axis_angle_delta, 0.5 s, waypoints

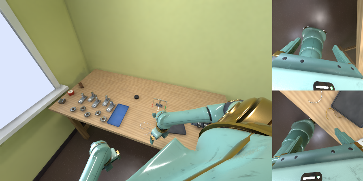R 235 -337 152, 0 0 -100, 0 -100 0, 110. L 285 -11 138, 0 0 -100, 0 -100 0, 110. Head -36 43. Camera 81 -49 837, 59 -43 -68, -58 -81 0

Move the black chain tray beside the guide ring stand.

right position: 0.0 0.0 -4.7
left position: 0.0 0.0 -4.7
